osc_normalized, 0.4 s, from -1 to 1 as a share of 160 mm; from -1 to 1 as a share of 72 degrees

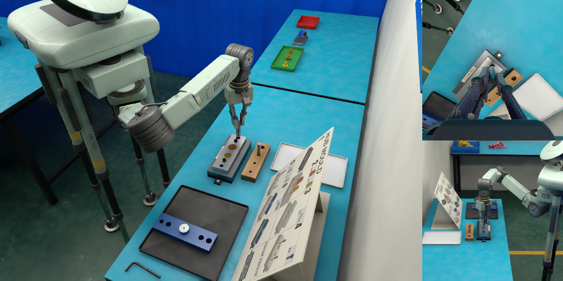R 504 260 926, 0 0 -100, 43 90 0, 14. Base. Camera 1137 -389 1620, -59 48 -65, 66 75 -4

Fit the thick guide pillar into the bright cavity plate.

[-0.001, 0.000, -0.045, 0.000, 0.000, 0.000, 1.00, 0.000, 0.000, 0.000]
